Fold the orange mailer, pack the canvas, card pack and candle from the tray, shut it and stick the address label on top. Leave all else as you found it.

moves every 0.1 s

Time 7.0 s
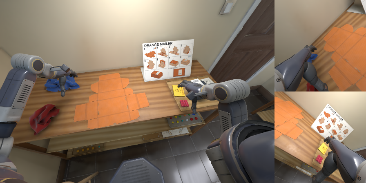C552 R563619328500600500482500598096t515463606i521629607m504630608r487631604l470624585e591622253 L404617350500599486503486401096t515536606i521370607m504370608r487369605l470377586e386594262 E490552

hold
L500499498
hold
hold
R479499515499497500500t500503502i500498502m500498502r500498502l501497504 L501519499t500498502i500503502m500502502r500503503l501503504
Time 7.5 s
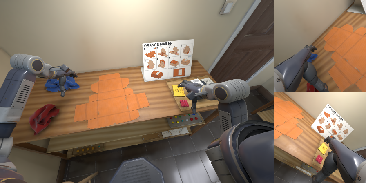C552 R562619329500600500482500598096t515463606i521629607m504630608r487631604l470624585e591623254 L404618349500599486503486401096t515536606i521370607m504370608r487369605l470377586e385594262 E490552

R457499530498495499500t500510508i500489509m500489509r500489509l502490510 L501540499t500491508i500511509m500511509r500512509l502511511
R447499537497494498500t500512509i500488510m500488510r500488510l502489511 L500550499t500488510i500512510m500512510r500513510l502511511
R447498537497494499500t500510507i500487509m500488509r500488509l501488510 L500546499t500490508i500512509m500512509r500513509l501511509e509519489
R448499536498494499500t500507504i500487508m500488508r500488508l500489508 L501527499t500493505i500513508m500512508r500512508l500511508
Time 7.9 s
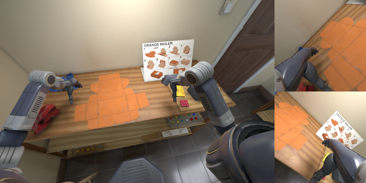C552 R540619344502600494473506596096t515476616i521615618m504617619r487617616l472608600e593614278 L404638349501599486503486401096t515524616i521384618m504383619r487384616l472391599e390603256 E490552

R448502535498494500500t500505503i500488507m500487507r500488507l500487508e484479553 L500508498t500495503i500513507m500512507r500512507l500510506
R449509534498494500500t500504503i500489506m500487505r500488505l500490506e478482545 Lt500496502i500511506m500512505r500512504l500510506
R451517534498494500500t500504503i500488503m500488502r500488502l500491504e473487537 Lt500495502i500510503m500512502r500512502
R454526533498494499500t500506504i500489502m500489501r500489501l501490504e471492529 Lt500492504i500510501m500511500r500512500
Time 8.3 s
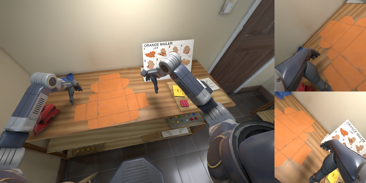C552 R518624359504599490464511593096t515482620i521599626m504600625r487601622l472593608e584606298 L404639349500599486503486401096t515518620i521399625m504399625r488400622l472402606e390604256 E490552

R456531531498494499500t500508504i500489500m500489500r500488500l500495502e470494524 Lt500492504i500511500m500512500r500512500l501507503
R457534530499495500500t500513504i500489500m500489500r500488500l500497501e468495521 Lt500490504i500512500m500512500r500512500l501510503
R461532528499496500500t500513503i500491500m500490500r500490500 Lt500489502i500506500m500506500r500505500l501507502
R477520517500497500500t500513501i500496500m500495500r500495500 Lt500491501i500506500m500505500r500505500l500504501
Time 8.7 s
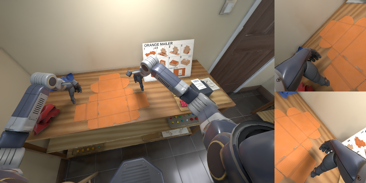C552 R501638371507599487457515589076t515496625i521587626m504587626r488587622l473588610e571604308 L404639349500599486503486401079t515505624i521411625m504411625r488412622l473411609e390604256 E490552

R493507506t500510500i500498500m500497500r500498500 Lt500488500m500504500
Rt500508499r500499500 Lt500488500r500502500
Rt500501500i500498500m500498500 Lt500490501i500507500m500503500
Rt500515500i500490499m500495499 Lt500498500i500501500m500501500
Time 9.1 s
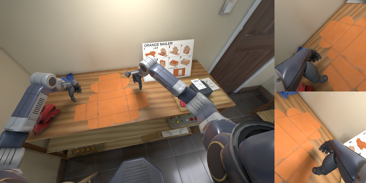C552 R500638372506599488457514589065t515505625i521585626m504585626r488586622l473588610e569604309 L404638349500599486503486401061t515492625i521417625m504416625r488414622l473412609e390604256 E490552

Rt500502500i500500499m500500499 Lt500492500i500504500m500502500
Rt500515499i500494500m500497500 Lt500499499i500497500m500499500
Rt500497499i500505500m500503500 L501499500
L501499500t500503500
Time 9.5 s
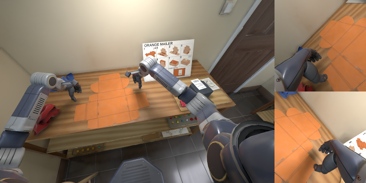C552 R500639372506599488457514589054t515513624i521582625m504584625r488586622l473588610e569604308 L404638349501599486503486401060t515491624i521415625m504415625r488414622l473412609e390604256 E490552

Ri500505500
hold
hold
R500501499 L501502499
R500508499e499507502 L501508499e500507502
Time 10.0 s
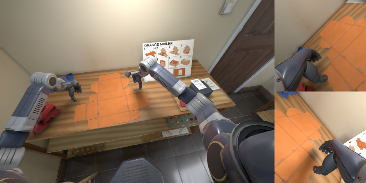C552 R500639372506599488457514589061t515509624i521585625m504585625r488586622l473588610e569604308 L404639349501599486503486401062t515492624i521415625m504415625r488414622l473412609e390604256 E490552

R501517499e499516502 L500516499e500516502
R501523499e499522500 L500522499e500522501
R501525499e498522500 L501525499e501523501
R500523499e498522500 L501524499e501522501
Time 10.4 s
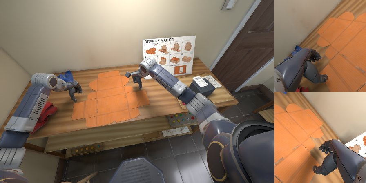C552 R500640372506599488457514589061t515509624i521585625m504585625r488586622l473588610e569604308 L404640349501599486503486401062t515492624i521415625m504415625r488414622l473412609e390605256 E490552

R501520499e499520501 L500520499e500520502
R501514498e499517503 L500513499e499517503
R501506499e499509503 L501505499e499510503
hold
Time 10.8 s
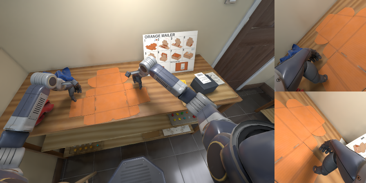C552 R500639372506599488457514589061t515509624i521585625m504585625r488586622l473588610e569603309 L404638349500599486503486401062t515492624i521415625m504415625r488414622l473412609e390604256 E490552

R500498499500500500500
hold
hold
L500500499 E502500
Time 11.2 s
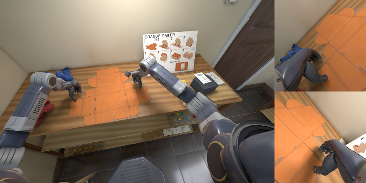C552 R500638372506599488457514589061t515509624i521585625m504585625r488586622l473588610e569603309 L404638349500599486503486401062t515492624i521415625m504415625r488414622l473412609e390604256 E490552

E515498
R501500499 E533496
E544495
E536496
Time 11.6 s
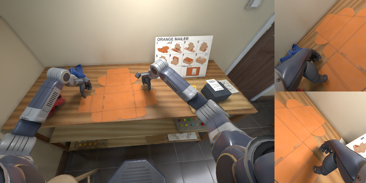C551 R515639371505599487467514593061t515509624i521585625m504585625r488586622l473588610e577604301 L417639358499599486493486401062t515492624i521415625m504415625r488414622l473412609e393605267 E496551

hold
hold
hold
hold
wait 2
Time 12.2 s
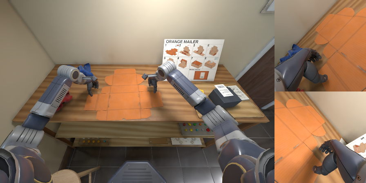C551 R526639370504599487474514595061t515509624i521585625m504585625r488586622l473588610e582604295 L427639364498599486485486402062t515492624i521415625m504415625r488414622l473412609e397605275 E500550

R501509500 L500509499500501500500
R501519500 L500519499
R501520499 L499520499
R501515499 L500515499
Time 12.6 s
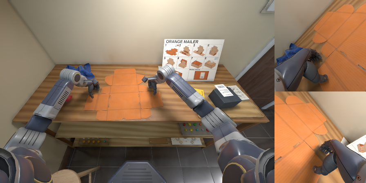C551 R526645370504599487474514595061t515509624i521585625m504585625r488586622l473588610e581606293 L427645364498599486485486402062t515492624i521415625m504415625r488414622l473412609e398607273 E500550

R501512499 L500512498
R500511498 L501510498
R500506498 L501506498
hold
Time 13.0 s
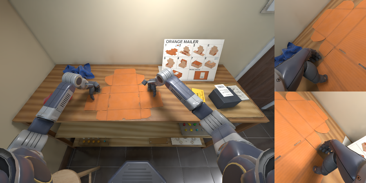C551 R526650370504599487474514595061t515509624i521585625m504585625r488586622l473588610e581608292 L427649364498599486485486402061t515492624i521415625m504415625r488414622l473412609e399609272 E500550

hold
hold
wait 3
R497500495 L504501495i501500501
R494501491 L508502492
